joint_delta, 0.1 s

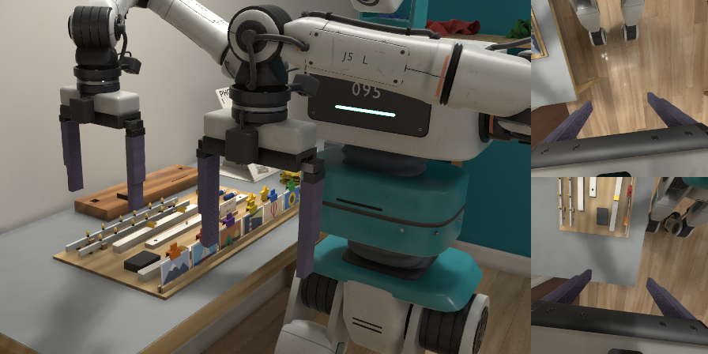R joints -19 124 21 117 -61 75 -145, 376 -342 244, 0 0 -100, 0 100 0, 128. L joints 103 11 -85 85 102 -98 76, 441 -5 262, 0 0 -100, 0 100 0, 128. Torso joints 342. Base. Camera 990 352 574, -80 -51 -31, -54 84 3

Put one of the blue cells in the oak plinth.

R508496497506498502503500 L502501501507501499506500 B488500500
